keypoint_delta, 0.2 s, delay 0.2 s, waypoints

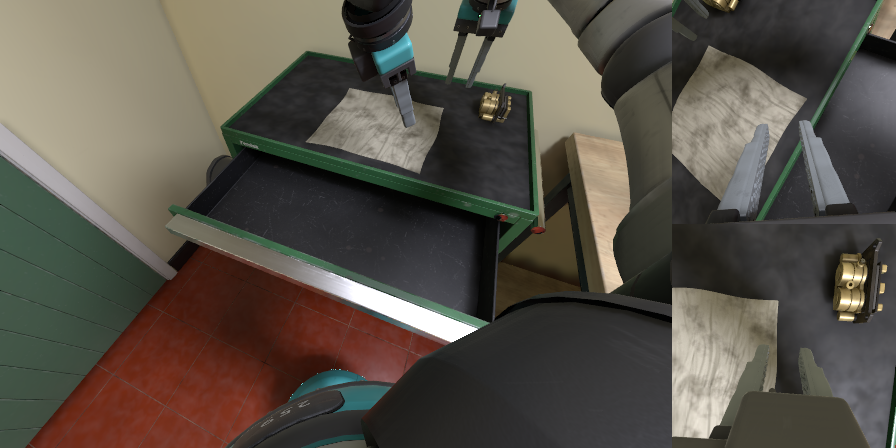R 260 260 559, 11 97 23, 91 -1 -41, 30. L 107 222 377, 41 86 31, 21 24 -95, 30. Camera 1326, 0 81 58, 100 0 0

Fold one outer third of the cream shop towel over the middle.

R501507521509497504500497508 L526530502526478531506486516
